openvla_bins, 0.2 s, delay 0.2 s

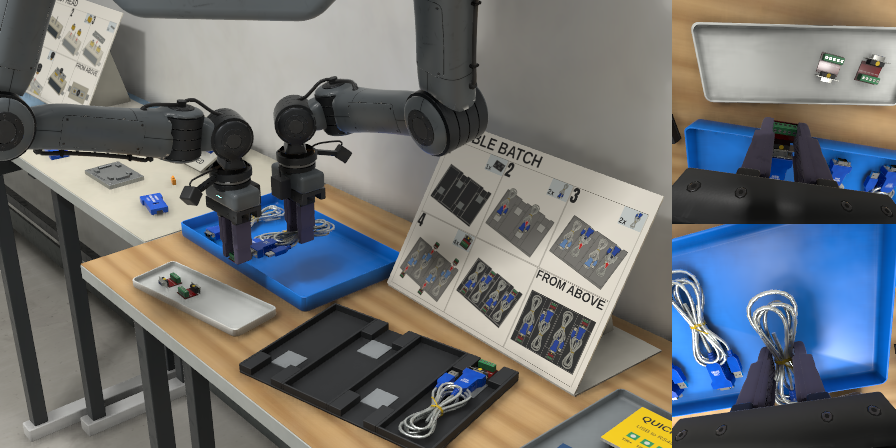R -63 14 1705, 3 91 42, 60 32 -73, 23. L -167 46 1627, 3 91 42, -62 -31 72, 25. Base. Camera 1645, -3 -91 -42

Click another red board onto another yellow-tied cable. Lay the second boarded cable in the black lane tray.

128 128 128 128 128 128 1 133 125 131 128 128 128 0 128 128 128
